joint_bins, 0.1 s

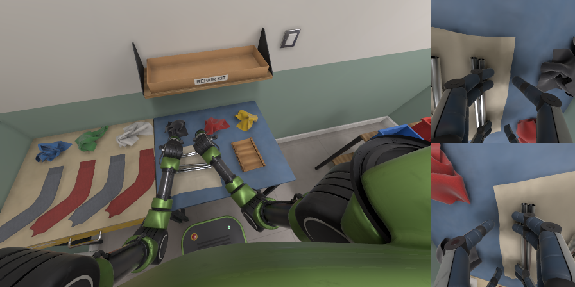R joints -24 5 95 -28 -50 -147, 589 -52 810, 28 -1 -96, -96 1 -28, 30, tips 0 -24 146, 12 23 147, -12 23 147. L joints -19 3 97 -21 -47 -155, 590 88 810, 28 0 -96, 96 -1 28, 31, tips 0 24 146, 12 -23 146, -12 -23 146. Torso joints 613. Base. Camera 100 -16 1604, 51 -12 -85, -23 -97 0

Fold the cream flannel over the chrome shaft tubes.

127 126 131 128 127 128 60 128 128 128 128 128 128 128 128 128 127 126 130 127 128 129 60 128 128 128 128 128 128 128 128 128 128 128 128 128
